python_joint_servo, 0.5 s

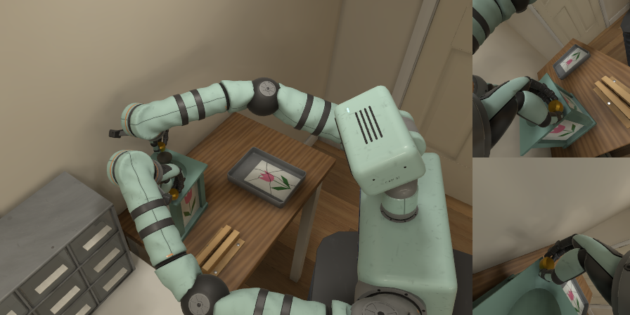R joints 121 32 -99 47 139 -138 172, 663 -179 199, 0 0 -100, 5 -100 0, 20, tips 13 24 104, 20 56 105, 5 56 105. L joints 97 23 -36 59 132 -115 -10, 576 -33 200, 0 -1 -100, 23 97 -1, 20, tips 12 -24 104, 20 -56 105, 5 -57 105. Torso joints 154. Base. Camera 282 552 990, 16 -67 -72, -97 -23 0
right.servo_j([2.112, 0.562, -1.723, 0.825, 2.432, -2.416, 3.004])
right.gripper.move(0.020)
right.move_thumb(0.013, 0.024, 0.104)
right.move_index(0.020, 0.056, 0.105)
right.move_middle(0.005, 0.056, 0.105)
left.servo_j([1.687, 0.408, -0.629, 1.036, 2.309, -2.002, -0.174])
left.gripper.move(0.020)
left.move_thumb(0.012, -0.024, 0.104)
left.move_index(0.020, -0.056, 0.105)
left.move_middle(0.005, -0.057, 0.105)
torso.move(0.154)
base.move(0.000, 0.000, 0.000)

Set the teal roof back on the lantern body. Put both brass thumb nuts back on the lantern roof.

right.servo_j([2.139, 0.654, -1.728, 1.008, 2.297, -2.256, 2.815])
right.gripper.move(0.022)
right.move_thumb(0.013, 0.022, 0.104)
right.move_index(0.020, 0.057, 0.105)
right.move_middle(0.005, 0.057, 0.105)
left.servo_j([1.656, 0.465, -0.652, 1.184, 2.181, -1.873, 0.003])
left.gripper.move(0.022)
left.move_thumb(0.012, -0.023, 0.104)
left.move_index(0.020, -0.058, 0.105)
left.move_middle(0.005, -0.058, 0.105)
torso.move(0.153)
